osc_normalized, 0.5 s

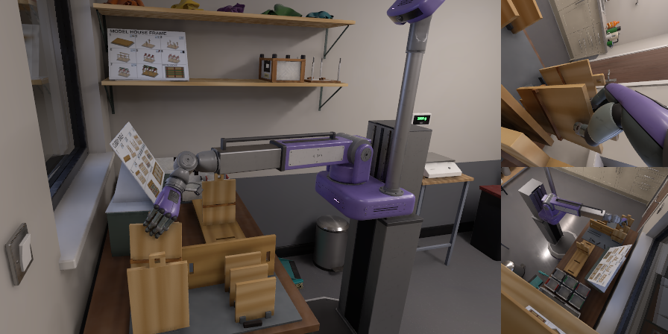R 835 248 254, 58 1 -82, -2 100 0, 6, tips 17 35 122, 21 57 122, 4 55 123, -12 52 120, -27 52 107. Base. Camera 819 1174 757, -27 -91 -31, -96 27 3

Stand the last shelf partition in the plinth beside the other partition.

[-0.085, -0.114, 0.708, 0.062, -0.017, -0.012, 1.00, -0.006, 0.001, 0.003, 0.003, -0.011, -0.003, 0.000, 0.000, 0.000, -0.004, 0.008, 0.007, 0.000, 0.000, 0.000, 0.000, 0.000, 0.000]
